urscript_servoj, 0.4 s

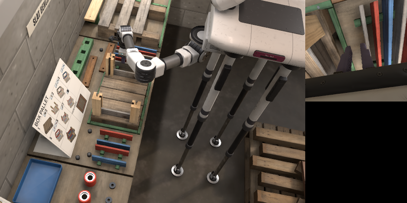R joints -53 99 100 123 88 77 -69, 640 -50 110, -1 1 -100, 0 -100 -1, 20. Torso joints 683. Base. Camera 413 1268 1583, 0 -59 -81, -98 -17 12
servoj([-0.9237, 1.7259, 1.7428, 2.1477, 1.5296, 1.3513, -1.2072])
rq_move(209)
set_torso([0.683])
set_base([0.000, 0.000, 0.0000])

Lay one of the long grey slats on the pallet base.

servoj([-0.8186, 1.6960, 1.7724, 2.0647, 1.5549, 1.3392, -1.2330])
set_base([0.000, 0.000, 0.0001])
